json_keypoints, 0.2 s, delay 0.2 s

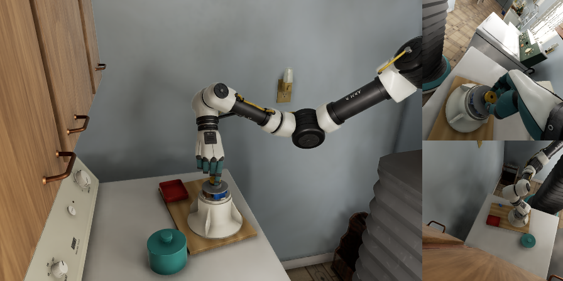R 479 -341 163, 1 0 -100, 14 99 0, 14, tips 14 27 124, 15 68 126, 7 45 63, -10 43 56, -22 42 50. Base. Camera 693 428 634, -23 -88 -40, -97 26 0
{"arm": {"points": [478.3, -340.1, 283.4, 476.6, -357.5, 163.4, 481.3, -323.7, 163.3], "thumb": [14.0, 27.3, 123.9], "index": [15.0, 68.0, 125.7], "middle": [6.6, 44.8, 62.7], "ring": [-9.9, 43.1, 56.1], "little": [-21.9, 42.1, 50.5]}, "base": [0.0, 0.0, 0.000]}

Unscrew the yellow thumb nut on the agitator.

{"arm": {"points": [478.5, -340.6, 282.9, 467.6, -360.4, 163.0, 490.8, -323.7, 162.7], "thumb": [15.0, 21.3, 123.9], "index": [16.1, 75.2, 124.8], "middle": [6.6, 42.8, 69.9], "ring": [-9.9, 42.1, 60.1], "little": [-20.9, 40.1, 55.5]}}
